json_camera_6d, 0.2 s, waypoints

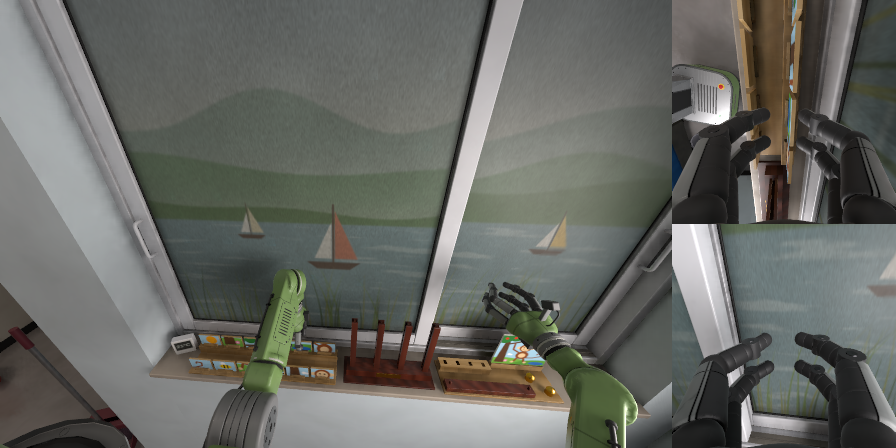R 452 189 624, -5 -45 89, 100 -2 4, 25, tips 19 -21 146, 18 20 146, -18 20 146, -18 -20 147. L -133 389 760, 0 88 48, 8 -48 87, 31, tips 18 23 147, 18 -24 147, -18 -24 147, -18 24 147. Base. Camera 1713, 0 -89 -45
{"right": {"position": [0.452, 0.189, 0.624], "rotation": [-0.002, -0.893, -0.450, 0.999, -0.024, 0.044], "gripper": 0.025, "thumb": [0.019, -0.021, 0.146], "index": [0.018, 0.020, 0.146], "middle": [-0.018, 0.020, 0.146], "ring": [-0.018, -0.020, 0.147]}, "left": {"position": [-0.133, 0.389, 0.760], "rotation": [-0.997, -0.040, 0.066, 0.077, -0.481, 0.873], "gripper": 0.031, "thumb": [0.018, 0.023, 0.147], "index": [0.018, -0.024, 0.147], "middle": [-0.018, -0.024, 0.147], "ring": [-0.018, 0.024, 0.147]}, "base": [0.000, 0.000, 0.000]}

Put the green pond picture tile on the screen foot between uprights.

{"right": {"position": [0.451, 0.188, 0.623], "rotation": [-0.003, -0.892, -0.452, 0.999, -0.025, 0.044], "gripper": 0.025, "thumb": [0.019, -0.021, 0.146], "index": [0.018, 0.020, 0.146], "middle": [-0.018, 0.020, 0.146], "ring": [-0.018, -0.020, 0.146]}, "left": {"position": [-0.127, 0.392, 0.766], "rotation": [-0.997, -0.037, 0.069, 0.078, -0.488, 0.869], "gripper": 0.031, "thumb": [0.018, 0.023, 0.147], "index": [0.018, -0.023, 0.147], "middle": [-0.018, -0.023, 0.147], "ring": [-0.018, 0.023, 0.147]}, "base": [0.000, 0.000, 0.000]}
